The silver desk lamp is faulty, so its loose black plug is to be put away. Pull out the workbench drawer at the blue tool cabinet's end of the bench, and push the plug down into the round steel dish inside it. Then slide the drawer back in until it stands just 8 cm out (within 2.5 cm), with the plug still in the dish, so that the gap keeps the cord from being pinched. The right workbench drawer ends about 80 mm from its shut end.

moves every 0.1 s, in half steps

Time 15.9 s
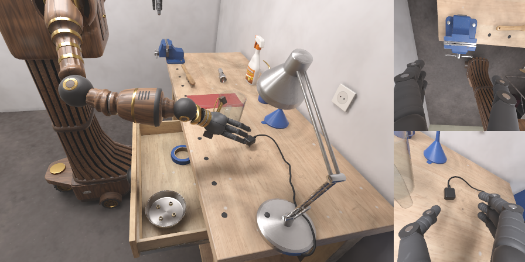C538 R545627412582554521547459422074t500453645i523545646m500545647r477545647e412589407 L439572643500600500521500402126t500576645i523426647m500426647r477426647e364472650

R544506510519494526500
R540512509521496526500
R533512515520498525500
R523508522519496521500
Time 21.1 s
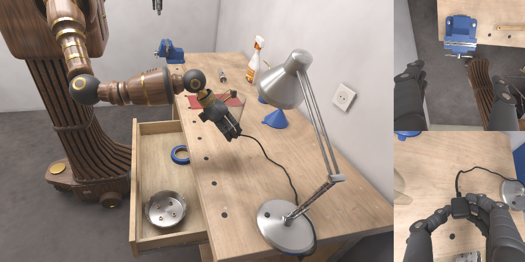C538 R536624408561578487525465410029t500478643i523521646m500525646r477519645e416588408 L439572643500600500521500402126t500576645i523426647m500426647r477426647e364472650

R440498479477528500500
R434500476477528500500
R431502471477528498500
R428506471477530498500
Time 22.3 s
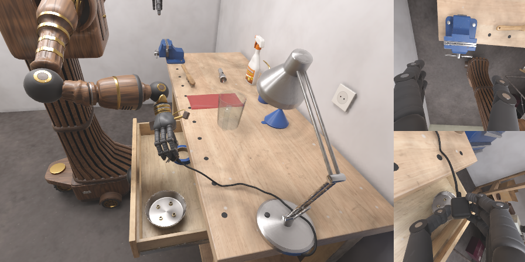C538 R483635387525560424469431435029t500478643i523521646m500525646r477519646e393580396 L439572643500600500521500402126t500576645i523426647m500426647r477426647e364472650

R414522470487530503500
R424516476490520500500t500528487m500476491
R438512483494512502500
R450510489497510503500
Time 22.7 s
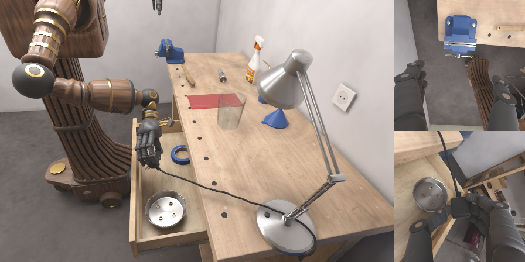C538 R468639382515555418462426444029t500478643i523521646m500525646r477520646e390574393 L439572643500600500521500402126t500576645i523426647m500426647r477426647e364472650

R457510494497508503500
R473504499
hold
hold
hold
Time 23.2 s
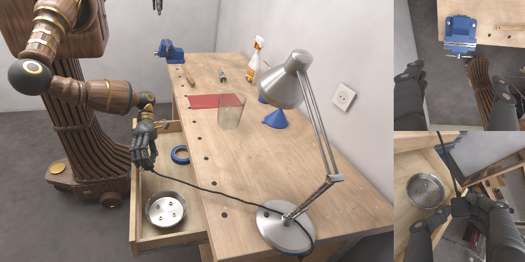C538 R465640381514553417461426446029t500478643i523521646m500525646r477520646e389571392 L439572643500600500521500402126t500576645i523426647m500426647r477426647e364472650

hold
hold
R482500507
R472500510i500485495r500487495
R469498510
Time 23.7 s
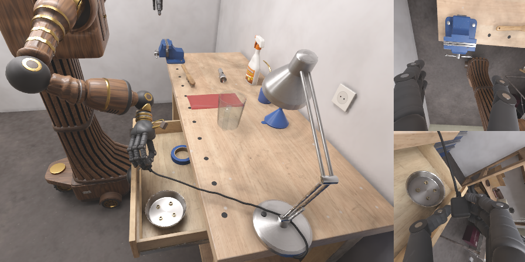C538 R462640382513554417461425446029t500478643i523521646m500525646r477519646e389569391 L439572643500600500521500402126t500576645i523426647m500426647r477426647e364472650

R475500507
R497510497506502498500
R520524484511502494500
R538538474517502492500
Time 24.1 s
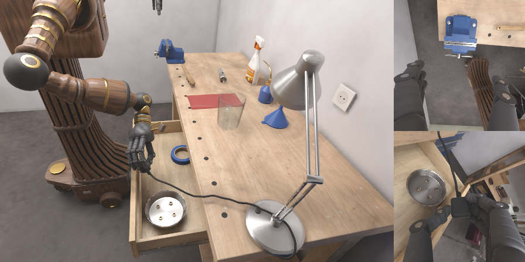C538 R463644380514558419458430442029t500478643i523521646m500525646r477519646e390567390 L439572643500600500521500402126t500576645i523426647m500426647r477426647e364472650

R550550467521502488500
R557556462523502484500
R559558462525500480500
R557562462524500478500
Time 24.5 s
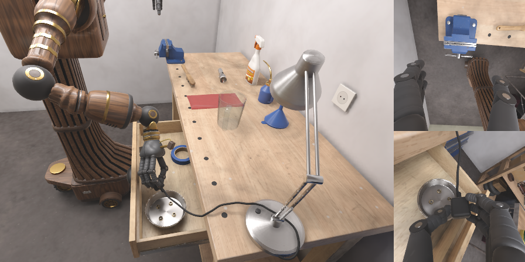C538 R475656372521569430450446432029t500478643i523521646m500525646r477519646e389577394 L439572643500600500521500402126t500576645i523426647m500426647r477426647e364472650

R552568463524502478500
R542570469521504481500
R528568477517506483500
R516556487511504488500
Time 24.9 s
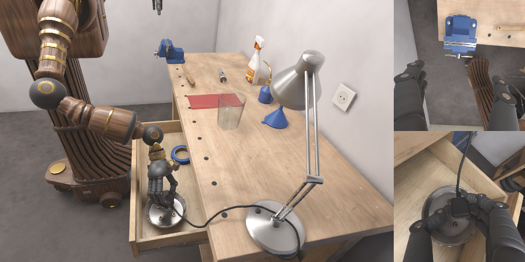C538 R483672366527575440441463428029t500478643i523521646m500525646r477519646e390590401 L439572643500600500521500402126t500576645i523426647m500426647r477426647e364472650

R507544497t500528488r500489496
R501536502
R500528503
R501516502
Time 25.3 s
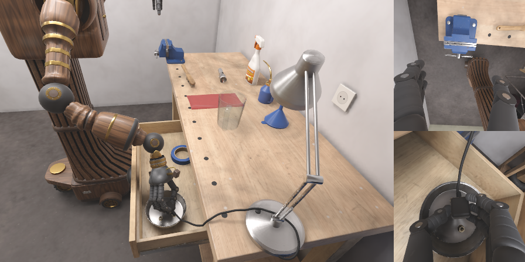C538 R484679366528575440441464428029t500478644i523521646m500525646r477519646e391597407 L439572643500600500521500402126t500576645i523426647m500426647r477426647e364472650

hold
R500500500503500500500
hold
hold
Rt500521492i500489497m500482494r500491498
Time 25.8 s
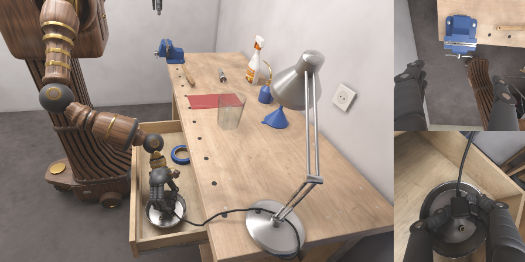C538 R484679366528575441441465427029t500478644i523521646m500525646r477519646e391597407 L439572643500600500521500402126t500576645i523426647m500426647r477426647e364472650

R500498500t500507498i500496499m500494498r500497499
R498496501t500499500i500501500m500501500r500501500
R498496501t500498500i500502500m500502500r500502500
R500496500t500497500i500504500m500503500r500503500
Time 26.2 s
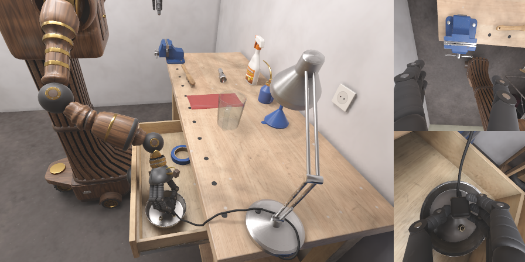C538 R484678366528575441441465427034t500475644i523521646m500527646r477521646e390597407 L439572643500600500521500402126t500576645i523426647m500426647r477426647e364472650

R498492501t500496500i500505501m500504500r500504500
R497474503t500488501i500516501m500512500r500516500
R494456505498500501500t500487501i500519501m500510500r500517500
R486440511493496503500i500511500m500505500r500512499
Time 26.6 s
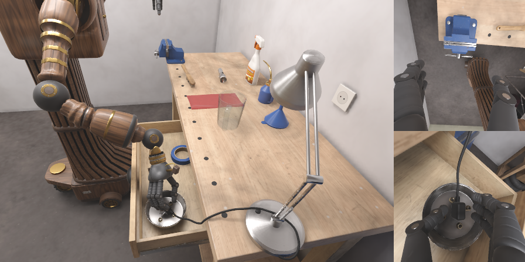C538 R483674366528575441441465427048t500469645i523531646m500534647r477531647e389592403 L439572643500600500521500402126t500576645i523426647m500426647r477426647e364472650

R478434520488492507500t500495500i500503500r500503500
R470432527480488511500
R463436530476484512500
R455448534474484513500
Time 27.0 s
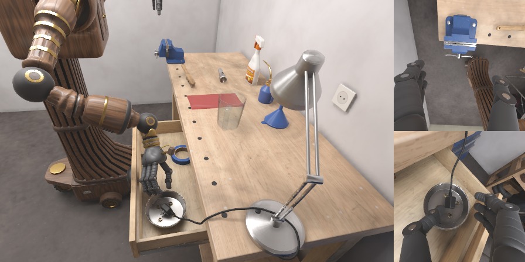C538 R477659372529568433450451428057t500462645i523537647m500537647r477537647e387576394 L439572643500600500521500402126t500576645i523426647m500426647r477426647e364472650

R448460532473484514500
R439472523473484514500
R429480514473486514500
R421488504471488515500
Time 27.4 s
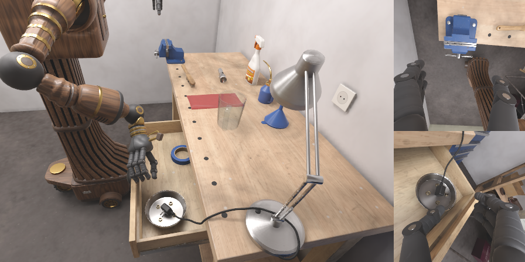C538 R463652378531557424465432435057t500462645i523537647m500537647r477537647e386565389 L439572643500600500521500402126t500576645i523426647m500426647r477426647e364472650

R418492497470488514500
R414496492472486513500
R417502493475482510500
R431526491483476508500
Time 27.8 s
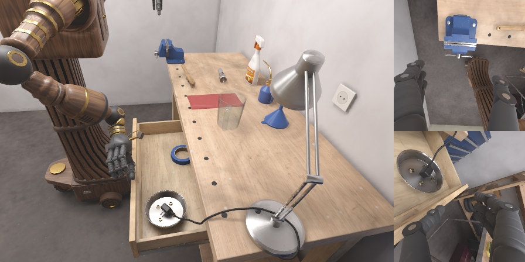C538 R445651376536543417479417448057t500462645i523537647m500537647r477537647e379562388 L439572643500600500521500402126t500576645i523426647m500426647r477426647e364472650

R444550491492472506500
R457564494499468506500
R471570495503466503500
R485566497500466503500
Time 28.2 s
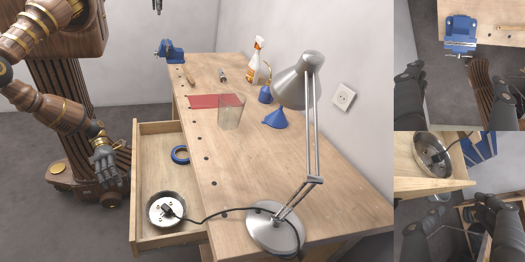C538 R436664375553542426495415447057t500462645i523537647m500537647r477537647e360570394 L439572643500600500521500402126t500576645i523426647m500426647r477426647e364472650

R497560500497466503500
R504552502497468503500
R505546503497472503500
R504536502497478503500
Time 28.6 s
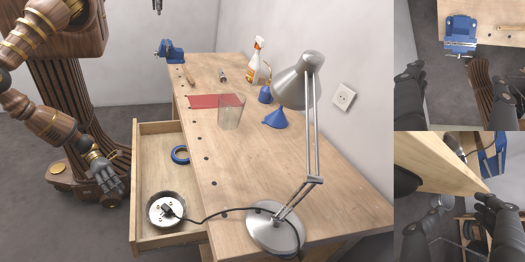C538 R436676376568542440509414450057t500462645i523537647m500537647r477537647e350580402 L439572643500600500521500402126t500576645i523426647m500426647r477426647e364472650

R500526503497486503500
R498514504
hold
hold
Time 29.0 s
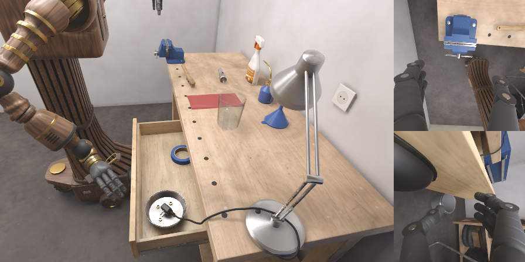C538 R436680376571541443513413452057t500462645i523537647m500537647r477537647e349583404 L439572643500600500521500402126t500576645i523426647m500426647r477426647e364472650

hold
R521504504501498502500
R546508509
R568506514503500503500
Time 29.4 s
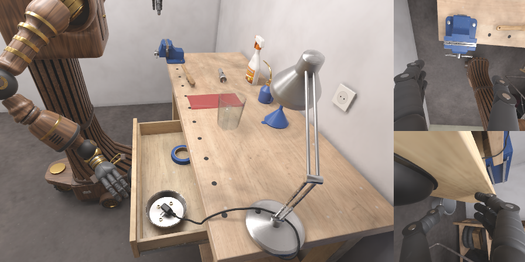C538 R442681377571542444513413452057t500462645i523538646m500537647r477537647e351585405 L438572643500600500521500402126t500576645i523426647m500426647r477426647e364472650

R587502522503498503500
R603500522503496503500i500498501
R604500524502496506500
R601498524502496506500i500497501
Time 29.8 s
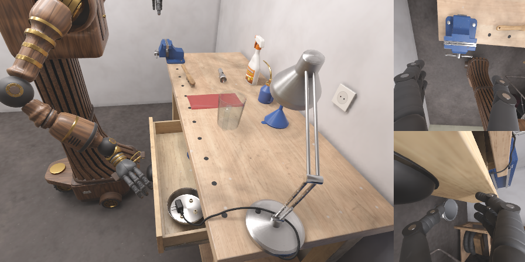C538 R462681382571545445516414451057t500462645i523539646m500537647r477537647e359593407 L439572643500600500521500402126t500576645i523426647m500426647r477426647e364472650

R599498523504496505500
R589498521504498505500i500496500
R579498518502498506500
R567500516i500496500
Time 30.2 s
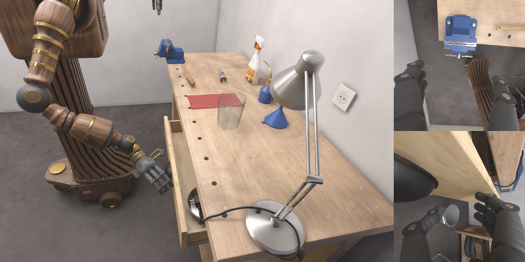C538 R478680386570547446518416449057t500462645i523538647m500537647r477537647e369601412 L439572643500600500521500402126t500576645i523426647m500426647r477426647e364472650

R557500513503498503500i500496500
R546500512503498503500i500495500
R539500510
R526500507
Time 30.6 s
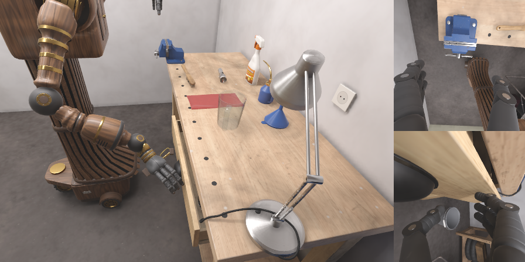C538 R488680388570548447519417448057t500462645i523537647m500537647r477537647e375606415 L439572643500600500521500402126t500576645i523426647m500426647r477426647e364472650

R513500503500498503500
hold
hold
R485498504t500496500i500501501m500504500r500504500
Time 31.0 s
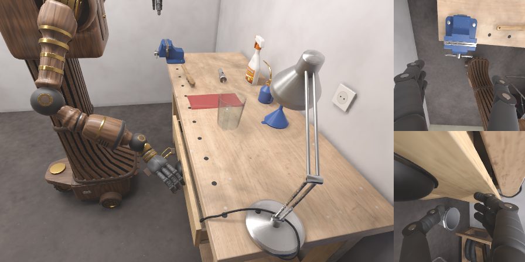C538 R489680388570549448519417448058t500462645i523536647m500537647r477537647e376606416 L439572643500600500521500402126t500576645i523426647m500426647r477426647e364472650

R465492505t500489500i500510501m500511500r500511500
R446488503i500512500
R434484502t500492500
R431486504i500505499
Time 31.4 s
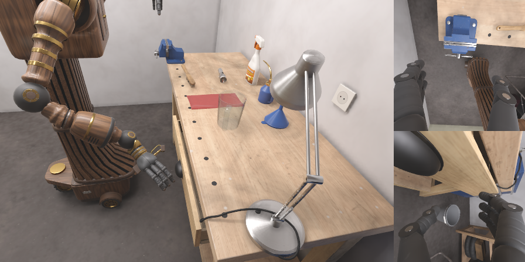C538 R476677389570549448520417448077t500452645i523546647m500547647r477547647e368599410 L439572643500600500521500402126t500576645i523426647m500426647r477426647e364472650

R440486505
R454490504
R468492502
R483496501
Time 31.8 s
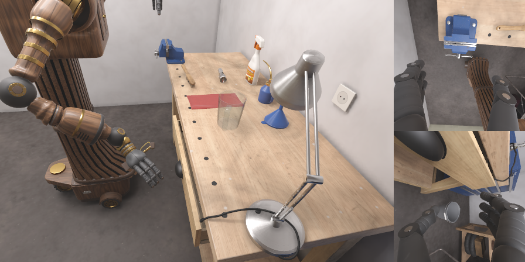C538 R468676390570549448520417448079t500451645i523548647m500548647r477548647e362592405 L439572643500600500521500402126t500576645i523426647m500426647r477426647e364472650

R494498499
hold
hold
hold
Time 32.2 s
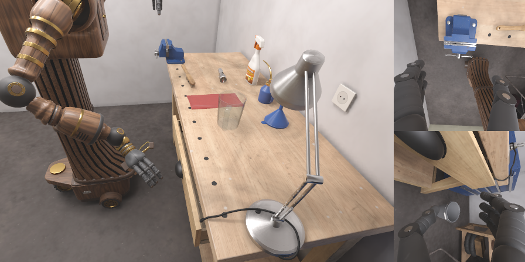C538 R467675390570549448520417448079t500451645i523548647m500548647r477548647e362592405 L439572643500600500521500402126t500576645i523426647m500426647r477426647e364472650

hold
hold
hold
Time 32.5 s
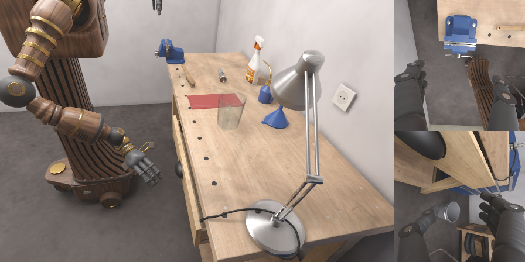C538 R467675390570549448520417448079t500451645i523548647m500548647r477548647e362592405 L439572643500600500521500402126t500576645i523426647m500426647r477426647e364472650

hold
R500500500
done
